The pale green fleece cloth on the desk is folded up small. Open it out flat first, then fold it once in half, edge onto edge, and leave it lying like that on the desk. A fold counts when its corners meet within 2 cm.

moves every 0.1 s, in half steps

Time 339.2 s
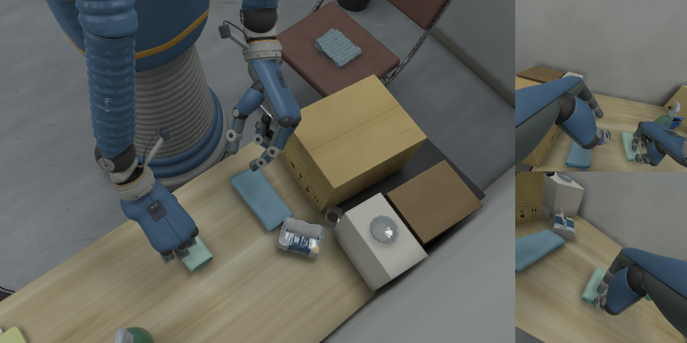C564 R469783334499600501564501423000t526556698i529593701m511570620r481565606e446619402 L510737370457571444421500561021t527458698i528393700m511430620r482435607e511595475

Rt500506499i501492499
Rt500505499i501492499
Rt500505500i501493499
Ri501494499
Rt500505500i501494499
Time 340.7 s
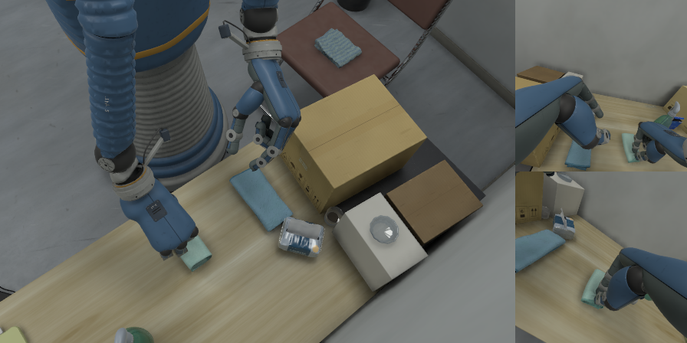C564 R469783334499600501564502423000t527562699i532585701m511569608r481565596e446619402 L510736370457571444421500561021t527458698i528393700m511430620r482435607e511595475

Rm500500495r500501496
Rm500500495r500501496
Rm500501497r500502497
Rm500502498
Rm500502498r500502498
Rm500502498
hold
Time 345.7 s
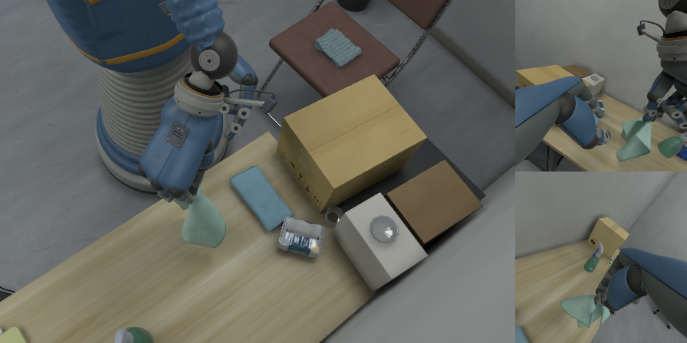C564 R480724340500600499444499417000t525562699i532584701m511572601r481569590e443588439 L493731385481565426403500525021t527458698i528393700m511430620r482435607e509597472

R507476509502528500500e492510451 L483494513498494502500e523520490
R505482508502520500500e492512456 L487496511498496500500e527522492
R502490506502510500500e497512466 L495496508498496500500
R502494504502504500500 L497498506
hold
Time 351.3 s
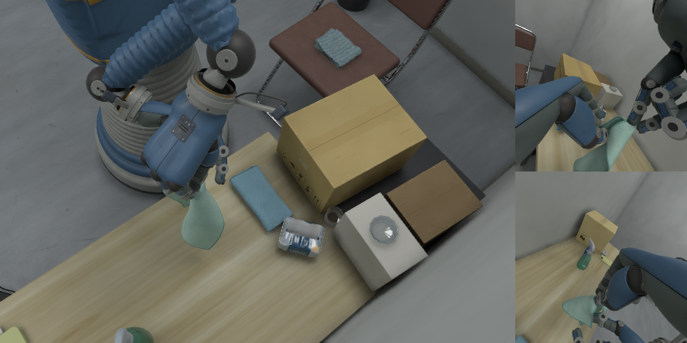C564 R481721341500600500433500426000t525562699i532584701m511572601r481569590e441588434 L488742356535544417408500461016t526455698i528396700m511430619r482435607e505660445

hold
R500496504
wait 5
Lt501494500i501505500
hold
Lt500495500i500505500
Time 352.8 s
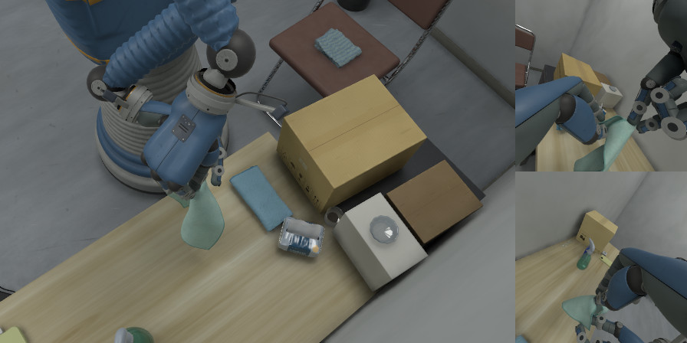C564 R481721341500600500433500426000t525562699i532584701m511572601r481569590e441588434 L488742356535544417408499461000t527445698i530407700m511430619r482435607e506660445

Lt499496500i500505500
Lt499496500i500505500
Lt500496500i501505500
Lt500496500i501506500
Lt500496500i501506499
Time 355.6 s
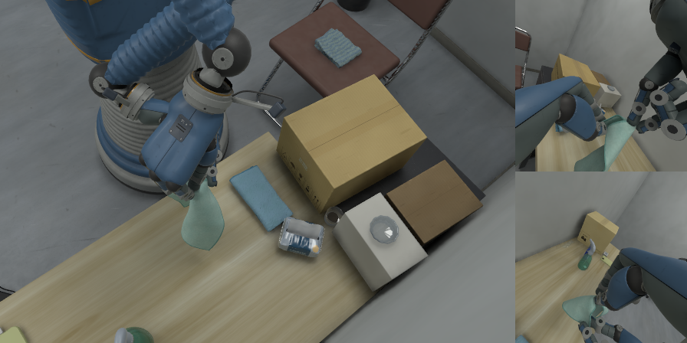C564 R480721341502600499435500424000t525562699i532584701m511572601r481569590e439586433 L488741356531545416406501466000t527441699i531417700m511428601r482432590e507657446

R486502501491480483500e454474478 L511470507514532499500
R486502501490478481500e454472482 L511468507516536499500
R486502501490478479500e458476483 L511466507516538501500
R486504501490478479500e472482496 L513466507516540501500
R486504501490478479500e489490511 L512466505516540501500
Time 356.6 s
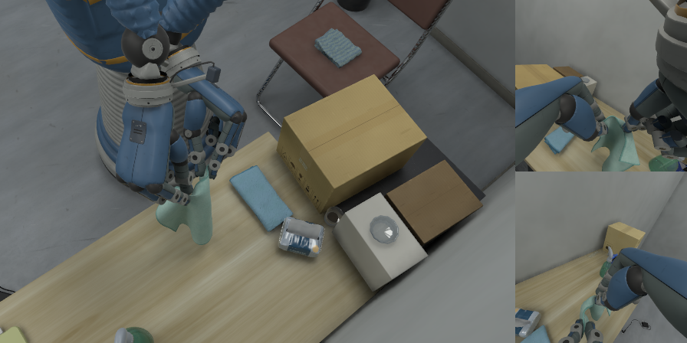C564 R477724339531595491462504408000t525562699i532584701m511572601r481569590e432578442 L489731358489562422402504517000t527442699i531417700m511428601r482432590e535630462

R492500501496494494500e498504480 L504486502504514500500
R492500501496494494500e476496456 L504486502504512500500
R492510505498494496500e443490417 L504486502504512500500
R493516509500494496500e412490383 L502490504504510500500
R491514507500494496500e390496363 L502490504502508500500
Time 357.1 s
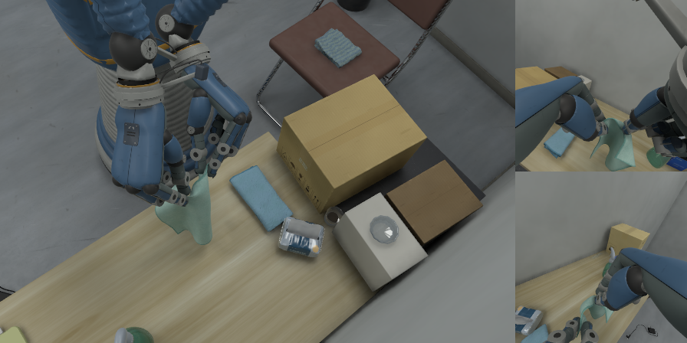C564 R475726339535593491467503406000t525562699i532584701m511572601r481569590e423576432 L490729358481565427404504528000t527442699i531417700m511428601r482432590e540626467

R496500502499494494500e376506360 L502490504502508500500
R500488498498496494500e372516366 L502490504502508500500
R500486498497496492500e401522396 L504490504504508500500
R500490500498496494500e436522431 L502490504504508502500
R498498502499494494500e464518455 L502490504502508502500
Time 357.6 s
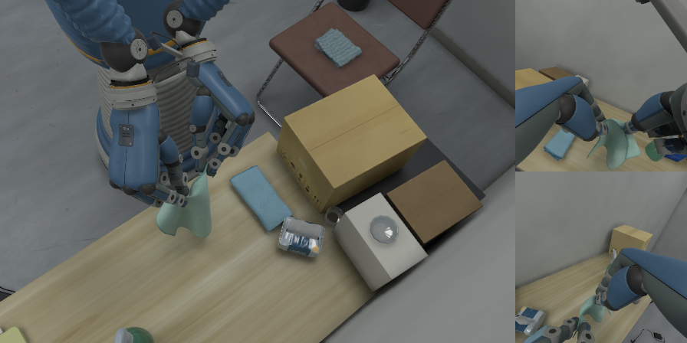C564 R475725338539591489470501405000t525562699i532584701m511572601r481569590e399577409 L490727358477567430406503534000t527442699i531417700m511428601r482432590e543623470

R498500502499494494500 L502492504502508500500
R496500502499494494500e473518462 L504490504502508500500
R490502503497492492500e440530437 L502486502506512498500
R484506505497490488500e406550412 L502480502510518497500
R480508504495488486500e385566399 L502476502512522497500
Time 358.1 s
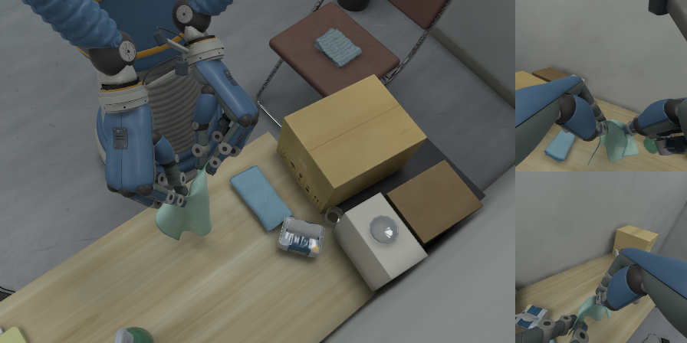C564 R474725339543590490475502403000t525562699i532584701m511572601r481569590e387581399 L490726358472569433409503541000t527442699i531417700m511428601r482432590e546620474

R484506503497490486500e396568410 L502480502508518497500
Re420562429 L502486504
Re441554445
Re452554452 L502496506500500500500
Re454556454
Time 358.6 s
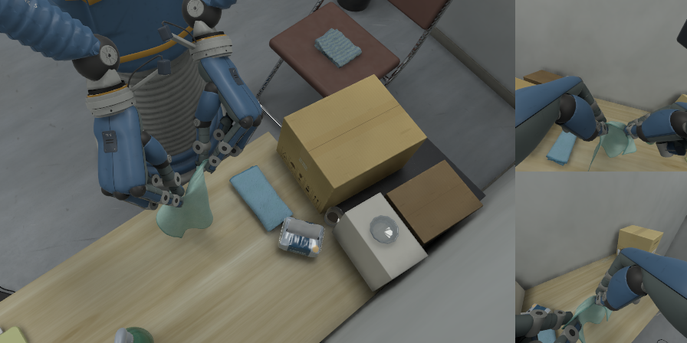C564 R472726339549587491480501402000t526562699i532584701m511572601r481569590e368593385 L490724358467573439413502549000t527442699i531417700m511428601r482432590e548617478

Re454558454
Re456560456
Re458562457
Re460564459
Re463566461
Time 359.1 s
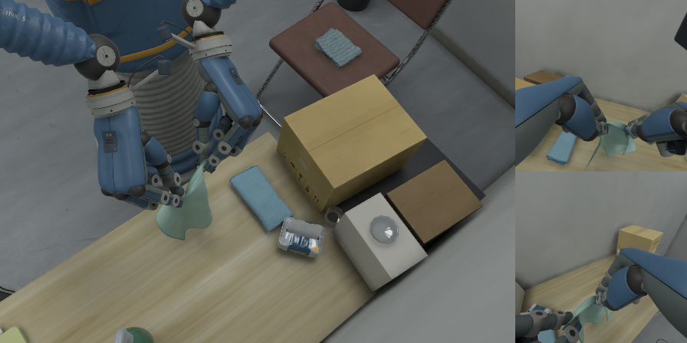C564 R472726339549587491480501402000t526562699i532584701m511572601r481569590e357605376 L490723358467573440413502549000t527442699i531417700m511428601r482432590e548617478

Re465568463
Re467568467
Re467568469
Re469566470
R500496504e474566472
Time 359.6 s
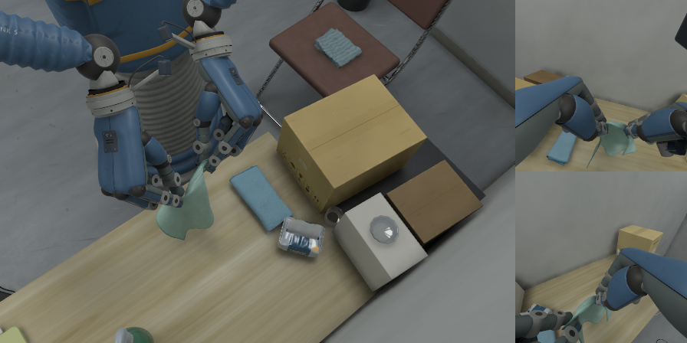C564 R472726339549587491480501402000t526562699i532584701m511572601r481569590e349618370 L490723358467573440413502549000t527442699i531417700m511428601r482432590e548617478

Re476566476
Re478566478
Re480564480
Re480562482
Re483562483
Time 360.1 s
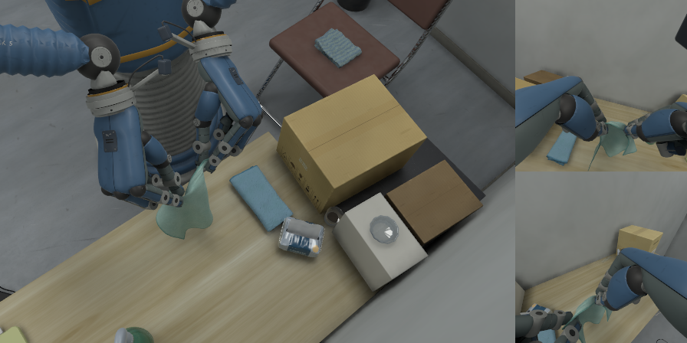C564 R472726339549587491480501402000t526562699i532584701m511572601r481569590e344631365 L490723358467573440413502549000t527442699i531417700m511428601r482432590e548617478

Re487560485
Re485562485
Re487558487
Re489558489
Re491556491
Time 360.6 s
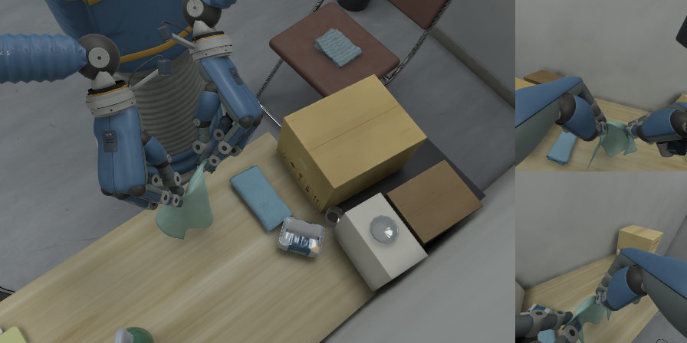C564 R472726339549587491480501402000t526562699i532584701m511572601r481569590e340644363 L490723358467573440413502549000t527442699i531417700m511428601r482432590e548617478

Re489558491
Re493554493
Re491554493
Re496550494
Re500548496
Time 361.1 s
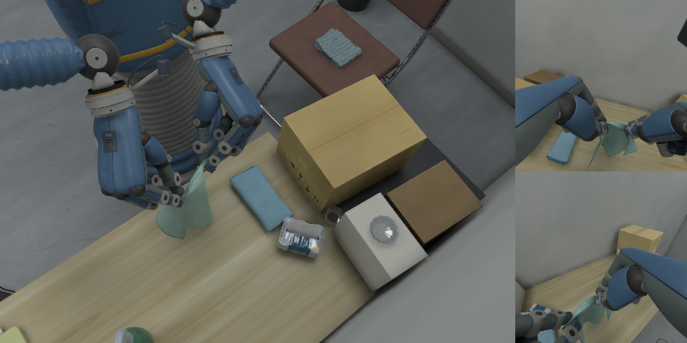C564 R472726339549587491480501402000t526562699i532584701m511572601r481569590e338655361 L490723358467573440413502549000t527442699i531417700m511428601r482432590e548617478

Re498550496
Re496554496
Re500550498
Re500550498
Re500550500 Le500512496
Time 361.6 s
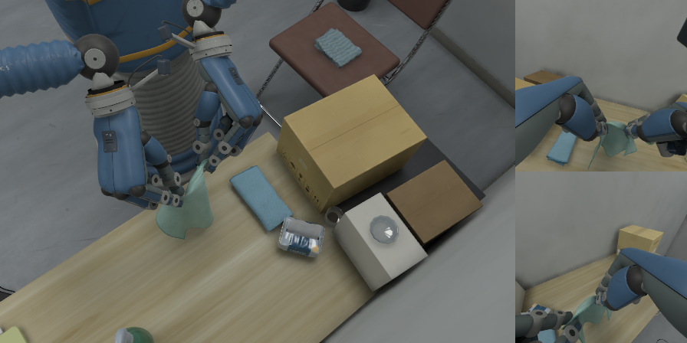C564 R472726339549587491480501402000t526562699i532584701m511572601r481569590e338666360 L490724358467573440413502549000t527442699i531417700m511428601r482432590e548617478

R492502505498496496500t503518494i502482494m500500501r500500501e476546506 L500488502504504498500
R473512508497490488500t502504497i500497498m500498507r500498506e436540523 L500480502511516493500
R451522514496484478500t501487499i496519501m500498514r500500510 L500468502517526489500
R433526520496482472500t501481500i496524501m500501512r500497513 L498458500521530482500
R428530526498482472500t501480500i496526500m500501510r500497511 L496458502522528480500
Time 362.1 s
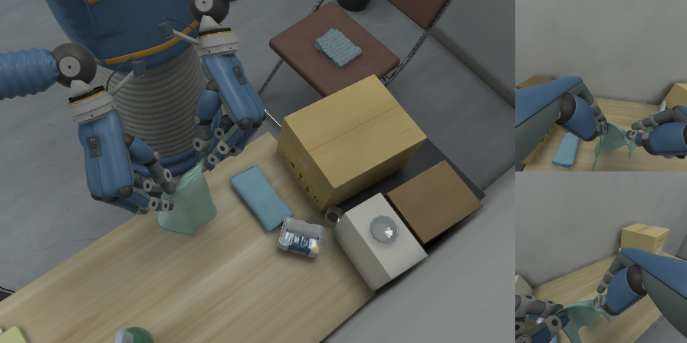C564 R465730340558581493488501401007t526552698i529599701m511570613r481567600e321673367 L490720359465580451420502560000t527442699i531417700m511428601r482432590e547609482

R426534528498484472500t500490500i499510498m500499506 L494458502524528480500
R428532526500484474500i500502499m500499504 L496458502522526480500
R430534526500484474500 L498460500522526480500e447456509
R440528523500486478500 L496464500519522482500e456472502
R452522520501488484500 L498472502515518485500e470488497
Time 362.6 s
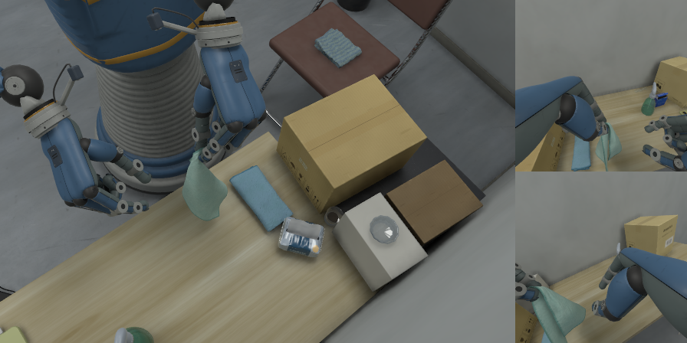C564 R451737346573568501501500400022t526542698i528608700m511570619r481564606e294674386 L489713360470592474435501576000t527442699i531417700m511428601r482432590e535595486

R469510515501492490500 L498480502507512491500e483496493
R485504509 L500490504504506496500
R495500506
hold
L500498504498500500500
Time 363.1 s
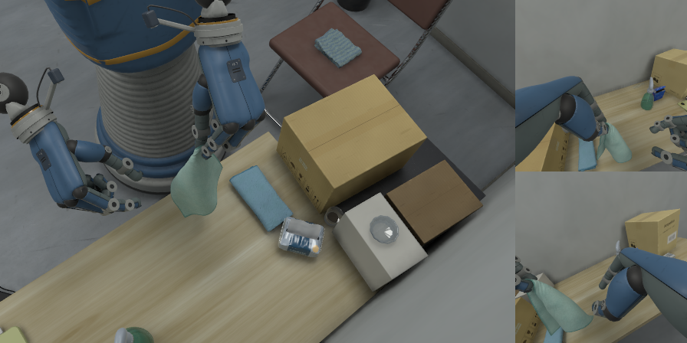C564 R447738347576564503504500400022t526542698i528608700m511570619r481564606e288672392 L489711360473594479439500579000t527442699i531417700m511428601r482432590e533594487

hold
hold
hold
hold
R500498502
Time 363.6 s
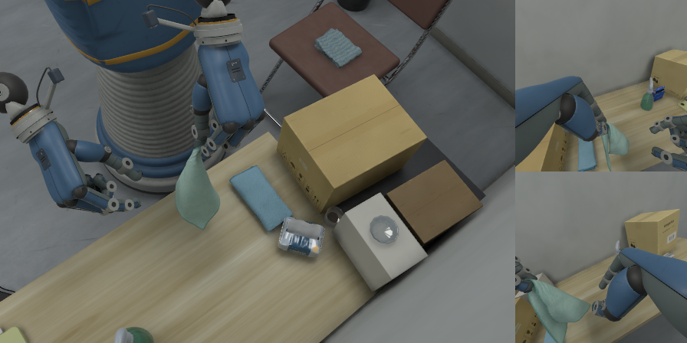C564 R447738347576565504504500400022t526542698i528608700m511570619r481564606e288672392 L489711360473594479439500579000t527442699i531417700m511428601r482432590e533594487

L502498506
hold
R500496504
L500496504
hold
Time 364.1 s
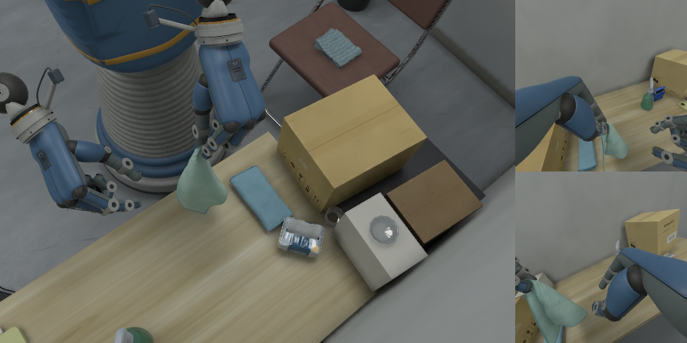C564 R447739347576565504504500400022t526542698i528608700m511570619r481564606e288672392 L489711360473594478439500579000t527442699i531417700m511428601r482432590e534594487

hold
hold
hold
hold
hold
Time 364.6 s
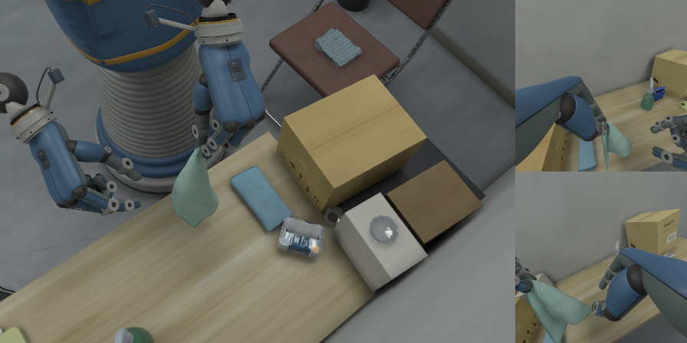C564 R447739347576565504504500400022t526542698i528608700m511570619r481564606e288672392 L489711360473594479439500579000t527442699i531417700m511428601r482432590e534594487

hold
hold
hold
hold
hold
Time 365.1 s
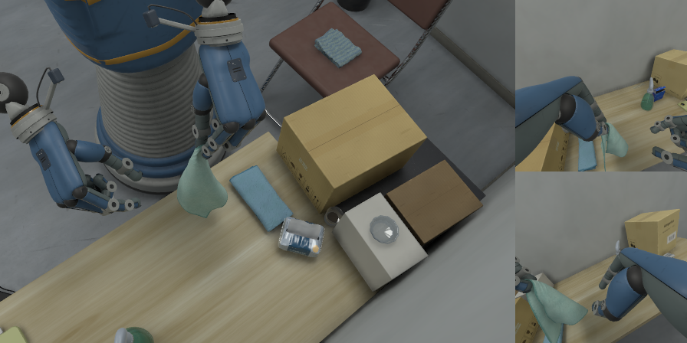C564 R447739347576565504504500400022t526542698i528608700m511570619r481564606e288672392 L489711360473594479439500579000t527442699i531417700m511428601r482432590e534594487

hold
hold
hold
hold
hold
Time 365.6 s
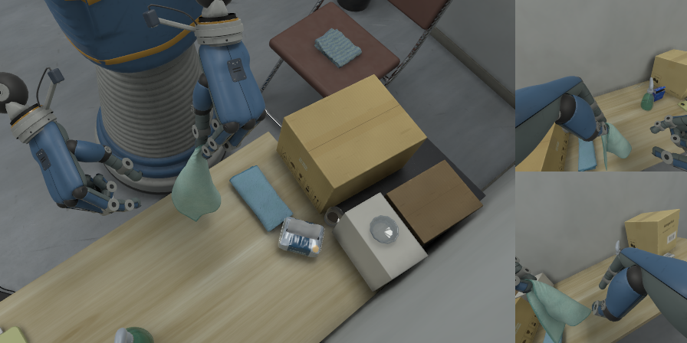C564 R447739347576565504504500400022t526542698i528608700m511570619r481564606e288672392 L489711360473594479439500579000t527442699i531417700m511428601r482432590e534594487

hold
hold
hold
hold
hold
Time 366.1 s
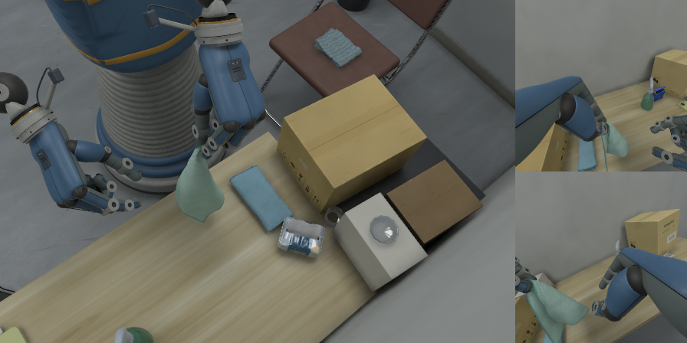C564 R447739347576565504504500400022t526542698i528608700m511570619r481564606e288672392 L489711360473594479439500579000t527442699i531417700m511428601r482432590e534594487

hold
hold
hold
hold
hold
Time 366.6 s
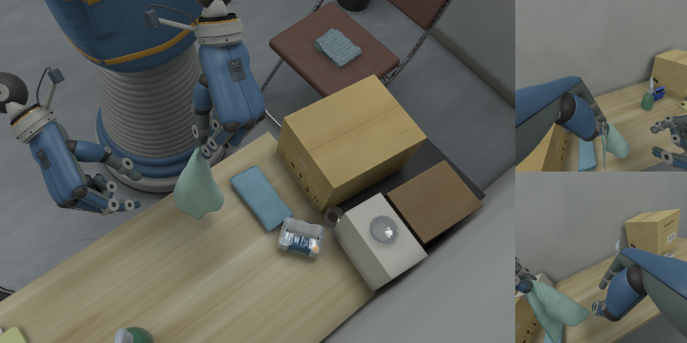C564 R447739347576565504504500400022t526542698i528608700m511570619r481564606e288672392 L489711360473594479439500579000t527442699i531417700m511428601r482432590e534594487

hold
hold
hold
hold
hold
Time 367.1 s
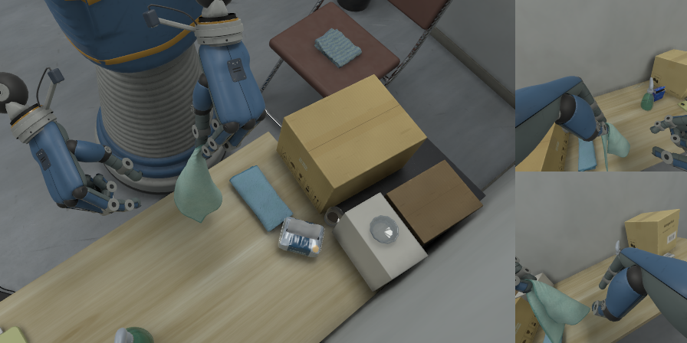C564 R447739347576565504504500400022t526542698i528608700m511570619r481564606e288672392 L489711360473594479439500579000t527442699i531417700m511428601r482432590e534594487

hold
hold
hold
hold
hold
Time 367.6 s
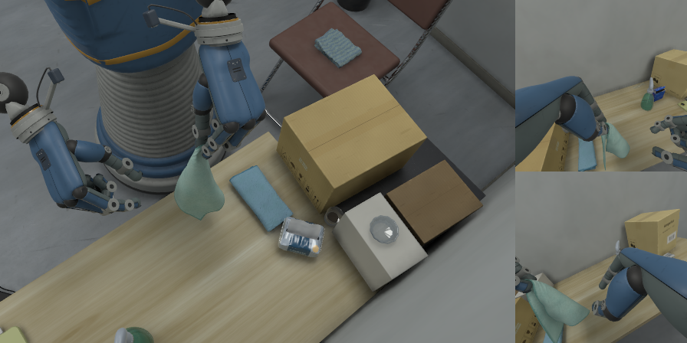C564 R447739347576565504504500400022t526542698i528608700m511570619r481564606e288672392 L489711360473594479439500579000t527442699i531417700m511428601r482432590e534594487

hold
hold
hold
hold
hold
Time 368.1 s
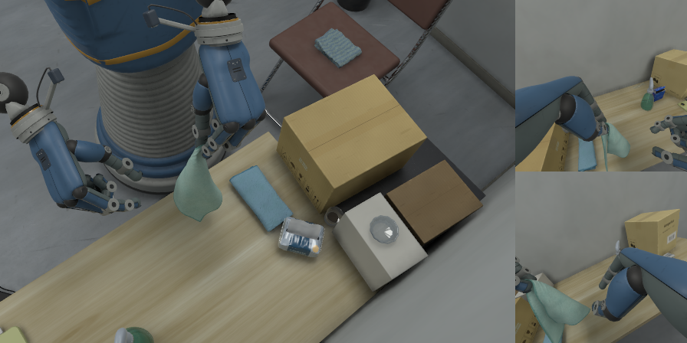C564 R447739347576565504504500400022t526542698i528608700m511570619r481564606e288672392 L489711360473594479439500579000t527442699i531417700m511428601r482432590e534594487

hold
hold
hold
hold
hold
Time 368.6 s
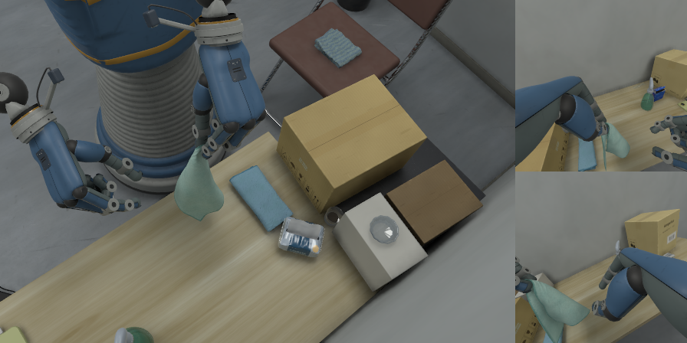C564 R447739347576565504504500400022t526542698i528608700m511570619r481564606e288672392 L489711360473594479439500579000t527442699i531417700m511428601r482432590e534594487

hold
hold
hold
hold
hold
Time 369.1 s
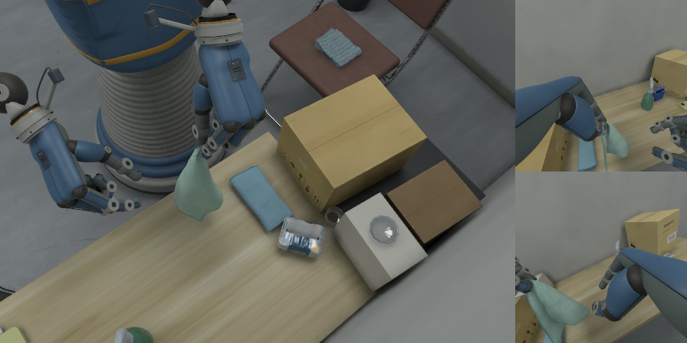C564 R447739347576565504504500400022t526542698i528608700m511570619r481564606e288672392 L489711360473594479439500579000t527442699i531417700m511428601r482432590e534594487

hold
hold
hold
hold
hold
hold
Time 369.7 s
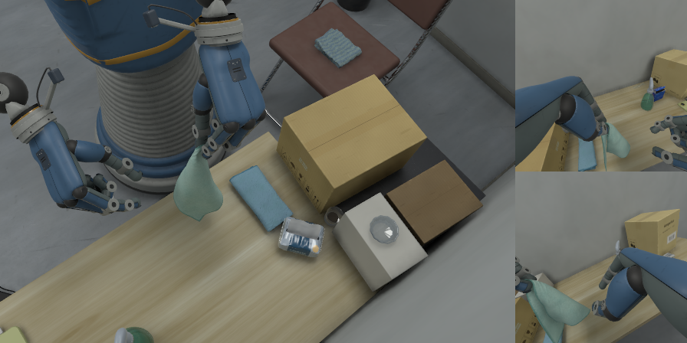C564 R447739347576565504504500400022t526542698i528608700m511570619r481564606e288672392 L489711360473594479439500579000t527442699i531417700m511428601r482432590e534594487

L500496502504498496500
L498496502509496489500
L496494498517494483500
L494494497522492476500
L492496497526492472500
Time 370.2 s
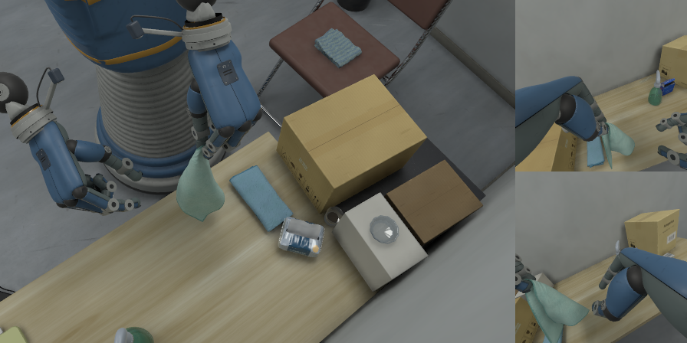C564 R447739347576565503504500400022t526542698i528608700m511570619r481564606e288672392 L489711360484598488436499577000t527442699i531417700m511428601r482432590e526593483

L490496497528490470500
L492496497528490470500
L492498497530490469500
L492498497528490470500
L492498497528490470500e414562429
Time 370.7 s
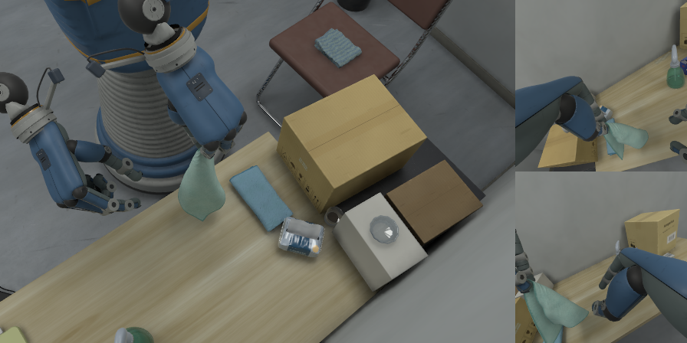C564 R447739347576565503504500400022t526542698i528608700m511570619r481564606e288672392 L489711359507599511429498570000t527442699i531417700m511428601r482432590e508598471

L492500497526490470500e426576428
L494500499526490472500e438588429
L494502499520492476500e461590437
L498500500515496483500e483584447
R502496504500500498500 L500500502507498489500
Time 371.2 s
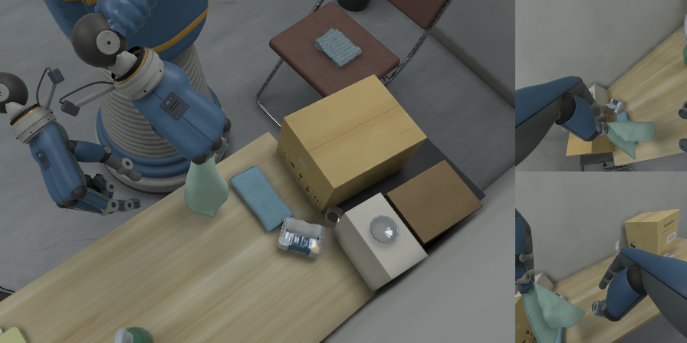C564 R446739347576565503504500400022t526542698i528608700m511570619r481564606e288672392 L488711359524593528425499566000t526442699i531417700m511428601r482432590e497613458

hold
hold
hold
hold
hold
